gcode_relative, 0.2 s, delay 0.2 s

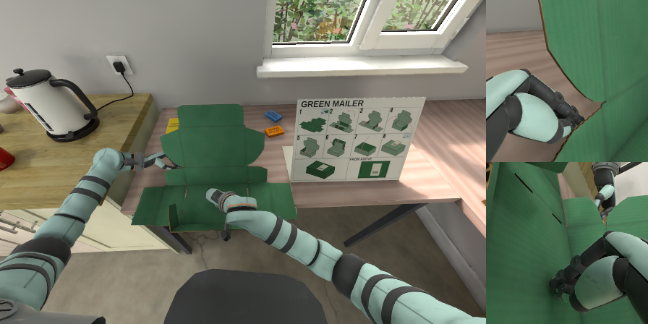R 400 124 835, 38 5 -92, 46 85 24, 0, tips 10 37 101, 19 37 104, 4 43 106. L 497 285 871, -21 -77 -60, -97 26 1, 0, tips 10 -40 102, 19 -37 104, 3 -43 106. Base. Head 4 46. Camera 114 7 1406, 63 5 -78, 7 -100 -1

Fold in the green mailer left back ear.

T1 M100 (thumb) -1.1 -0.7 -0.7
T1 M100 (index) 0.7 0.9 -0.1
T1 M100 (middle) -0.1 -0.9 -0.4
T2 G91 G1 X2.6 Y6.4 Z-6.8 A1.8 B-0.7 C0.6 S0.0
